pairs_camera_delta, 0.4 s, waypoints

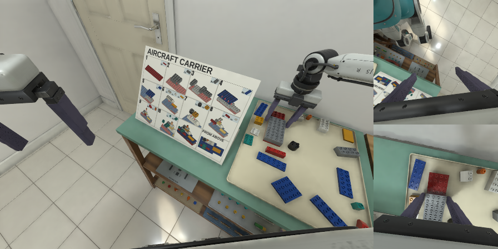R 384 -15 625, 0 64 77, 88 36 -30, 71. L -274 33 304, 0 64 77, -100 7 -6, 128. Base. Camera 499, 0 -64 -77

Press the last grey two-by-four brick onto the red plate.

R: position x=+10 y=-12 z=-25 rotation rx=+0.0 ry=-2.2 rz=-2.7 | L: position x=+0 y=+0 z=+0 | base forward=+0 left=+0 turn_left=+0.0
